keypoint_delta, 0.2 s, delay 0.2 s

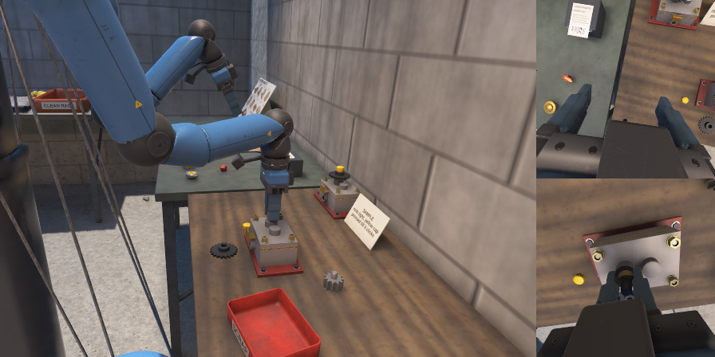R 28 410 828, 0 100 0, 22 0 -97, 23. L -97 200 1137, 38 89 25, 25 16 -95, 94. Base. Camera 517, 2 36 93, 100 -4 0

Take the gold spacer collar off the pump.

R493447506505500477495500521 L500500500 B500500500
